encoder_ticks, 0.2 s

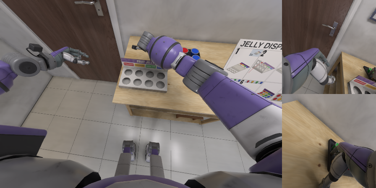R joints 83 4 -69 54 15 -84 69, 633 -68 18, -9 -21 -97, 91 -40 0, 67, tips 15 -12 123, 16 97 126, 6 43 74, -10 40 66. L joints 24 84 -23 110 80 -13 65, 496 308 142, 27 -74 -61, -91 -40 8, 22, tips 15 -21 124, 15 -73 125, 7 -43 74, -10 -41 66. Torso joints 442. Base. Head 3 65. Camera 143 3 504, 43 3 -90, 6 -100 0
2995,2090,1266,2661,2216,1090,2831,67,15,-12,123,16,97,126,6,43,74,-10,40,66,2324,3008,1783,3302,2954,1903,2783,22,15,-21,124,15,-73,125,7,-43,74,-10,-41,66,442,0,0,2048,2087,2783

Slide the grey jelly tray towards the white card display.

2998,2085,1270,2666,2217,1085,2829,67,15,-12,123,17,95,127,6,43,74,-10,40,66,2324,3008,1783,3302,2955,1903,2781,23,15,-21,124,15,-73,125,6,-44,74,-10,-41,66,442,0,0,2048,2087,2782
